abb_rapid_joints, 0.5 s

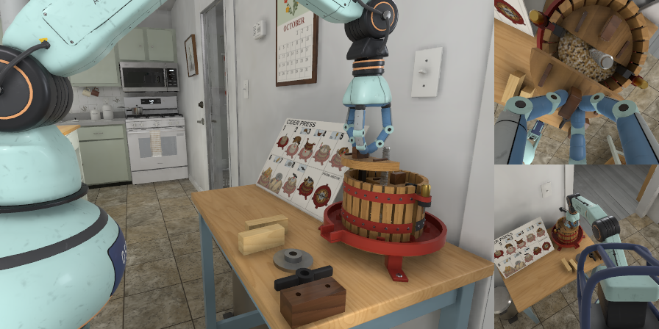R joints 7 39 74 1 61 82, 609 -74 239, 4 1 -100, 0 -100 -1, 10, tips 0 -20 146, 7 6 143, -7 6 143. Torso joints 320. Base. Camera 149 -559 351, 35 91 -22, 93 -37 -2
MoveAbsJ [7.3,39.4,73.7,1.4,60.6,82.3], vmax, fine, tool0;
g_MoveTo 10.2;
Set_thumb [0.0,-20.0,146.3];
Set_index [7.3,6.3,142.9];
Set_middle [-7.4,6.2,142.9];
Set_torso [320.4];
Set_base [0.0,0.0,0.0];

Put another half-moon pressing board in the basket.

MoveAbsJ [8.0,41.9,69.5,1.3,62.0,81.7], vmax, fine, tool0;
g_MoveTo 0.0;
Set_thumb [0.0,1.0,134.3];
Set_index [8.3,-6.7,138.9];
Set_middle [-7.2,-7.4,138.9];
Set_base [-0.1,0.0,0.0];
